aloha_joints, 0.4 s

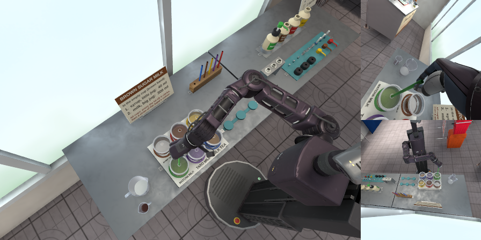R joints 99 3 -90 90 80 -58 33, 458 200 351, 0 0 -100, 51 86 0, 0, tips 13 30 104, 14 47 105, 5 37 56, -9 35 50, -18 34 45. Torso joints 742. Base. Camera 362 353 1186, 20 -32 -93, -82 -57 2
[1.726, 0.051, -1.564, 1.566, 1.396, -1.020, 0.569, 0.00, 0.013, 0.030, 0.104, 0.014, 0.047, 0.105, 0.005, 0.037, 0.056, -0.009, 0.035, 0.050, -0.018, 0.034, 0.045, 0.742, 0.000, 0.000, 0.000]

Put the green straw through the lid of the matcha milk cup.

[1.666, 0.064, -1.604, 1.597, 1.314, -0.977, 0.604, 0.00, 0.014, 0.037, 0.102, 0.015, 0.041, 0.104, 0.005, 0.037, 0.057, -0.008, 0.035, 0.050, -0.018, 0.034, 0.045, 0.741, 0.000, 0.000, 0.000]
